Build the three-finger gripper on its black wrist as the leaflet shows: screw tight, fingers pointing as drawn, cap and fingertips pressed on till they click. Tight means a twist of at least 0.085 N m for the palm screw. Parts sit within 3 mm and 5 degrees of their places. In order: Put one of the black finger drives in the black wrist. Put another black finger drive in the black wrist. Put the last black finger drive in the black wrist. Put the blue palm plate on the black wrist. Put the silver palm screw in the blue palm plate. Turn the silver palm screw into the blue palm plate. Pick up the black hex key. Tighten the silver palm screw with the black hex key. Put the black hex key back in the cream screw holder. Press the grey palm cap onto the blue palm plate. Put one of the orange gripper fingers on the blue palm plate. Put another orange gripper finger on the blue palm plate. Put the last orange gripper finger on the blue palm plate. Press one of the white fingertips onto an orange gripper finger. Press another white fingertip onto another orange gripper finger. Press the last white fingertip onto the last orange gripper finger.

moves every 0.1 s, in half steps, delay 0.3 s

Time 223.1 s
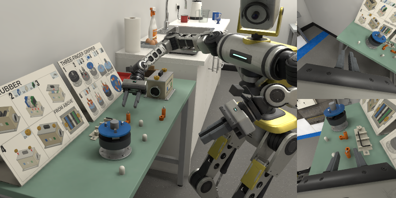C523 R480636539478557421404501527043e535584637 L536604418418558497496500600013e652574407

R497536481502498501500
R496536483
R497530486
R498524488
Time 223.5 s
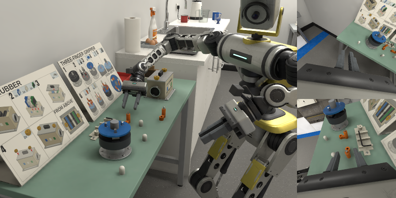C523 R480639538479558421403500526043e534585636 L536604418418558497496500600013e652574407

R497518490
R499514493
R498508495
R498504499
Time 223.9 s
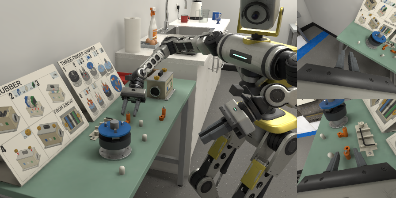C523 R479645535479558421403500525043e532589633 L536604418418558497496500600013e652574407

hold
R500500500500500500460
R500500500500500500460
R500500500500500500472
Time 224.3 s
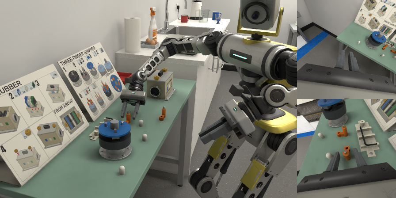C523 R479647534479558421403500525043e531590631 L536604418418558497496500600013e652574407

hold
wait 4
R502486505
R504472512
R504456521
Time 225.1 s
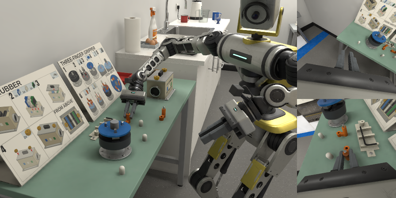C523 R479647534479558421403500525016e531590631 L536604418418558497496500600013e652574407

R505444524501500498500
R487430510501508492500
R470422484500518483500
R457434450501524477500
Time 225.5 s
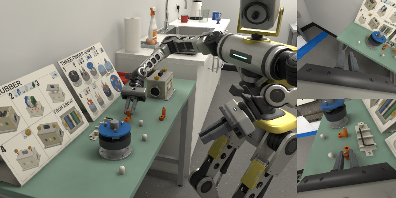C523 R480642536479558421403500525016e533587634 L536604418418558497496500600013e652574407

R455450426501528477500
R460462413501532481500e436504429
R468468407504536484500
R475470408507538488500
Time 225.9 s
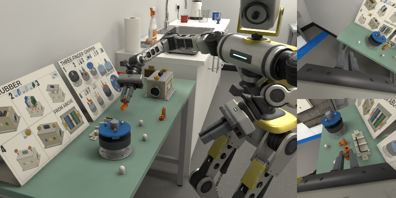C523 R476629535477560424406507533016e530584632 L536604418418558497496500600013e652574407

R482474411507538492500
R488472411508538497500
R496472414507538499500
R501470416507538503500
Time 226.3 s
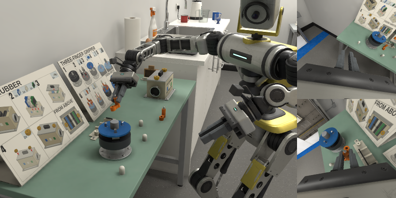C523 R467620514468567433420519557016e517585616 L536604418418558497496500600013e652574407

R508472421508538507500
R516472422508536512500
R522474425507536514500
R530482426507534516500e504482383
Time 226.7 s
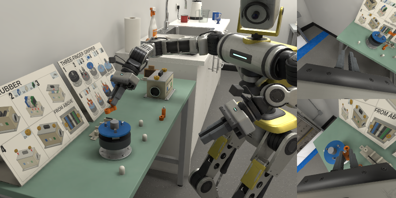C523 R466614496452571448439515578016e508584594 L536604418418558497496500600013e652574407

R537492431506532517500e514484385
R537508446503526519500
R530522463502520516500
R522530479500514511500e515504458
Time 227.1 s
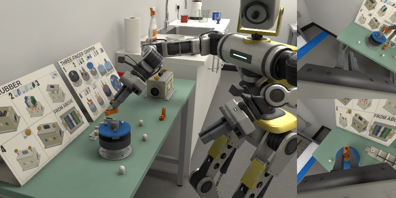C523 R470609479434568467461506592016e506581569 L536604418418558497496500600013e652574407

R513528488501510509500e510492470
R506518496e504490484
R503508499
hold
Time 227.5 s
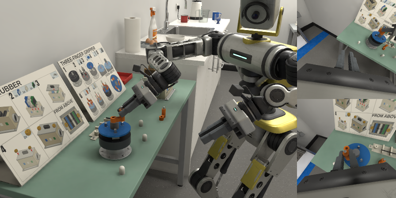C523 R477612470422560480476500597016e510581553 L536604418418558497496500600013e652574407

hold
hold
hold
hold
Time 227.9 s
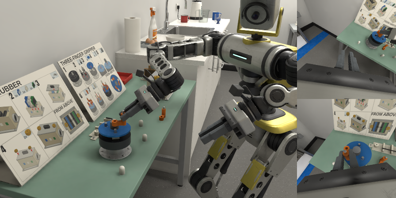C523 R478615470421558482478499597016e510580551 L536604418418558497496500600013e652575407

hold
R498500499
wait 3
R502510501
R504516502
R504518502
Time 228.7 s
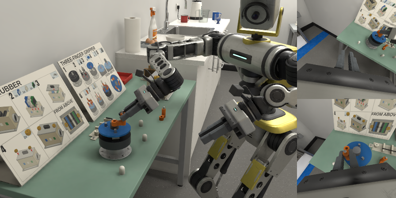C523 R477615470421558482478500597016e510580551 L536604418418558497496500600013e652575407

R502514501e500496500
R500512500e500490500
R500510500e500490500
R500514500e500498500
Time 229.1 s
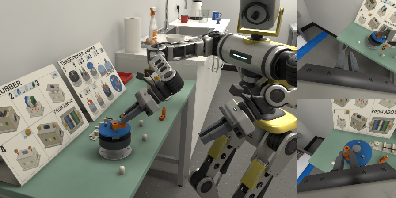C523 R478617470421558482478500597016e511581551 L536604418418558497496500600013e652575407

R500514500e500502500
R500514500
R500512500
hold
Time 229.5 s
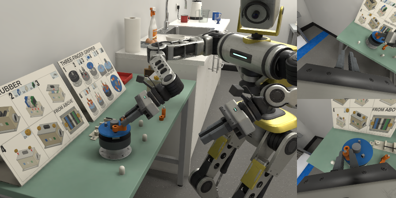C523 R478620470421558482477500597016e511580551 L536605418418558497496500600013e652574407

R500504500
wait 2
R500502500
R500502500500500500514
hold
R500500500
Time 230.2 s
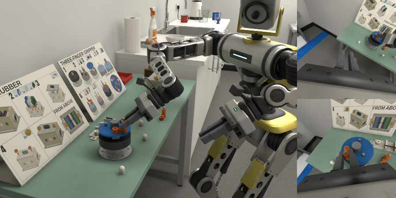C523 R478622470420558482478500597016e511580551 L536604418418558497496500600013e652574407

hold
R502496501
R508484501
R516470504
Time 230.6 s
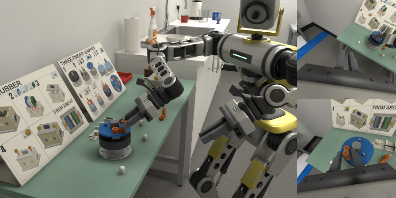C523 R478622470420558482478500597030e511581551 L536604418418558497496500600013e652574407

R523454507
R527442513500504500514
R524448538500512500500e494454515 Le501500498
R514464566499518502500e491440527
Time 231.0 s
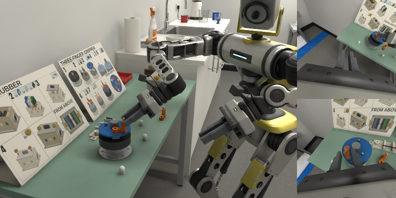C523 R480618471420558482477500597030e510579551 L536604418418558497496500600013e652574407

R500500584499524502500e490454535
R488534592500530500500e490476535
R479556589501532498500e492496531
R477564583500532500500e495498524
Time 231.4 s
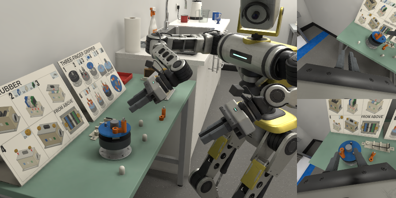C523 R484608480418557489486500599044e509570554 L536604418418558497496500600013e652574407

R476570575502530501500e496512516
R476568564502528501500
R479564546500522500500
R482554529500516500500
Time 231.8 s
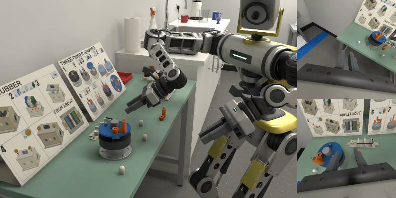C523 R480620499418557507509500600044e507567561 L536605418418558497496500600013e652575407

R484542517500510500500
R489532511500506500500
R495516507500504500500
R499506502
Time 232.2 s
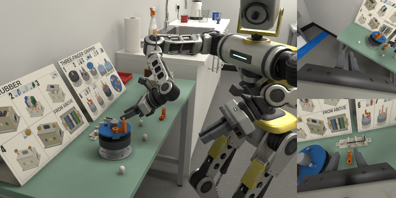C523 R476633508420556520524500597044e507574563 L536604418418558497496500600013e652575407

R500500500
hold
hold
R493512501
R486526503
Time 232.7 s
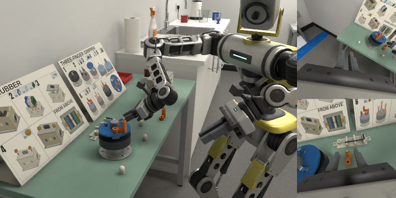C523 R475636509420557521526500597044e507577562 L536604418418558497496500600013e652575407

R483534506
R483534506
R485530505
R488524504
R490520503
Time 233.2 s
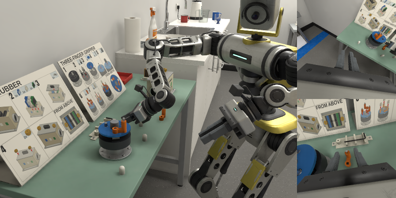C523 R473641509420557521526500597044e507579562 L536604418418558497496500600013e652575407

R493514501
R496508500
hold
hold
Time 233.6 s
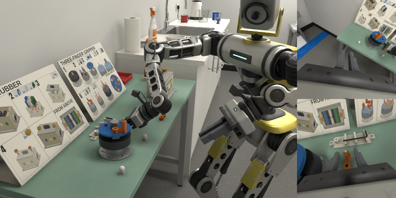C523 R470646510420557521526500597044e507582563 L536604418418558497496500600013e652575407

R502500501500500500460
R500500500500500500460
R500500500500500500461
hold
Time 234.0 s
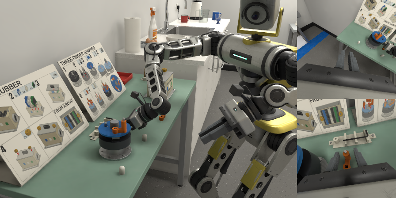C523 R469647510420556521526500597044e507583562 L536604418418558497496500600013e652575407

hold
hold
R504488500
R510474497
R519458495
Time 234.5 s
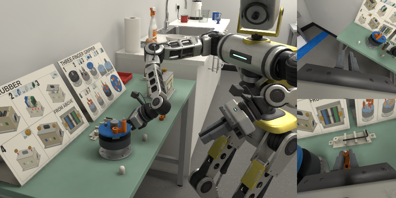C523 R469647511420556521526500597016e507583562 L536604418418558497496500600013e652575407

R526448493500498500500
R524438488500488500500e495456511
R517434485500478500500e495448522
R509438482500470500500
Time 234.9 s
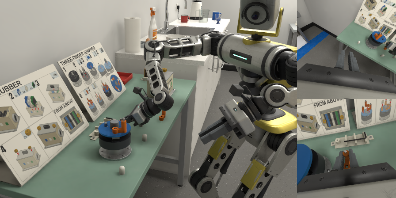C523 R472641510420557521525500597016e507580563 L536604418418558497496500600013e652575407

R502444479500466500500
R496450477500464500500
R493454474500462500500
R492458473500462500500
